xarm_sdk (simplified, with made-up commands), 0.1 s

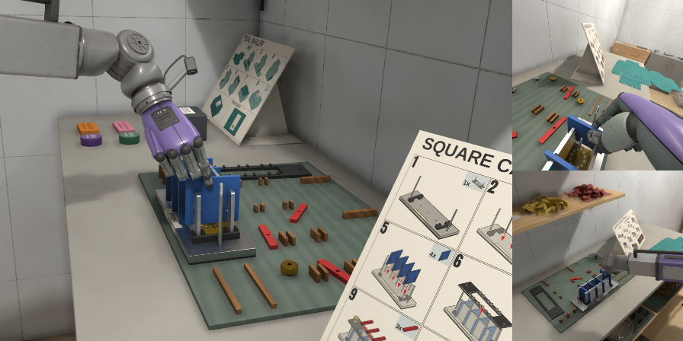R 690 55 925, 41 2 -91, -7 -100 -5, 0, tips 18 43 123, 19 58 122, 7 33 71, -8 29 64, -17 31 56. Base. Camera 373 -748 1229, 43 84 -32, 90 -44 4
arm.set_servo_cartesian([690.2, 54.7, 924.7, -176.8, -24.3, -5.2])
arm.set_gripper_position(0)
arm.move_thumb(18.5, 42.8, 122.7)
arm.move_index(18.9, 57.9, 121.7)
arm.move_middle(6.9, 32.9, 71.2)
arm.move_ring(-7.6, 29.0, 64.0)
arm.move_little(-16.7, 30.9, 56.3)
base.move(0.0, 0.0, 0.0)

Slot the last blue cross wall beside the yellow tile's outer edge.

arm.set_servo_cartesian([690.8, 54.7, 912.7, -176.7, -24.3, -5.2])
arm.move_thumb(22.8, 65.8, 111.6)
arm.move_index(19.9, 37.3, 113.5)
arm.move_middle(7.2, 32.6, 70.1)
arm.move_ring(-7.9, 29.3, 62.3)
arm.move_little(-16.2, 30.9, 57.2)
base.move(-0.1, 0.0, 0.0)
